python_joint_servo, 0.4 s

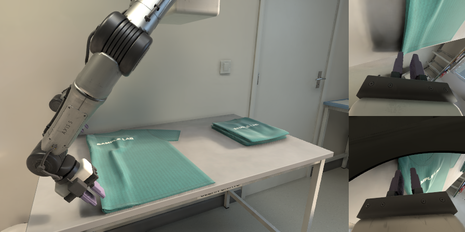R joints 23 7 16 36 -10 -94 75, 371 -372 61, -57 0 -82, -82 0 57, 19. L joints 45 21 -107 44 99 -69 -67, 370 253 59, -57 0 -82, -82 0 57, 19. Torso joints 661. Base. Camera 391 831 449, -40 -87 -28, -91 41 0
right.servo_j([0.409, 0.126, 0.281, 0.623, -0.175, -1.635, 1.307])
right.gripper.move(0.019)
left.servo_j([0.793, 0.372, -1.866, 0.768, 1.722, -1.209, -1.176])
left.gripper.move(0.019)
torso.move(0.661)
base.move(0.000, 0.000, 0.000)

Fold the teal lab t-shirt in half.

right.servo_j([0.199, 0.079, 0.306, 1.017, -0.150, -1.735, 1.270])
right.gripper.move(0.052)
left.servo_j([0.827, 0.520, -1.925, 1.113, 1.602, -1.078, -0.947])
left.gripper.move(0.050)
